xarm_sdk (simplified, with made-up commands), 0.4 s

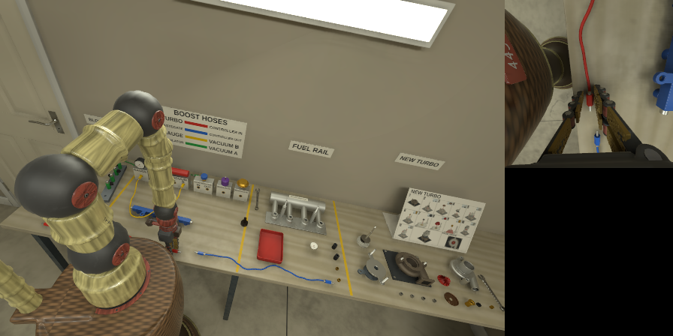R 272 -98 877, 0 0 -100, 98 -22 0, 23. Base. Camera -298 -264 1867, 75 -16 -64, -9 -98 15
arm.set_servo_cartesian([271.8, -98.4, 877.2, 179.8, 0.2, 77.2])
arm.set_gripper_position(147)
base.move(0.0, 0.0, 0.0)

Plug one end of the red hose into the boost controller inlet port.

arm.set_servo_cartesian([271.9, -98.5, 870.7, 179.4, 0.2, 77.2])
arm.set_gripper_position(0)
base.move(0.2, -0.1, 0.0)
